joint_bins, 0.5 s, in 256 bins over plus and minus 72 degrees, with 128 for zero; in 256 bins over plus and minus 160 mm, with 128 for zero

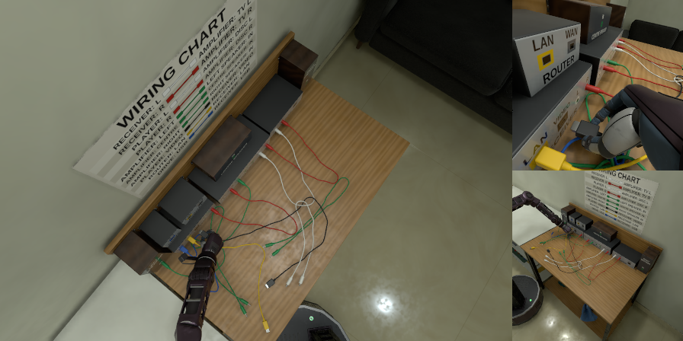R joints 91 23 135 83 72 -1 -127, 331 -634 46, 35 -36 -87, -72 -69 0, 9, tips 13 24 105, 14 52 106, 6 38 52, -9 36 47, -19 35 43. Torso joints 641. Base. Camera 151 -557 1240, -3 -24 -97, -99 13 0

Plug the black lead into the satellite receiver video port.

123 125 124 126 131 134 131 0 128 121 130 126 135 130 128 128 129 128 128 128 128 128 128 128 128 128 128
